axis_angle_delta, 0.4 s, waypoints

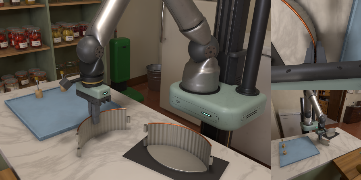R 519 -34 61, 0 0 -100, 11 -99 0, 2. Camera 908 623 484, -59 -70 -39, -77 64 1

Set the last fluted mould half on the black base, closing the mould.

position: 0.0 0.1 1.5; rotation: -0.33 -0.51 -0.79 0.2; gripper: 0.0
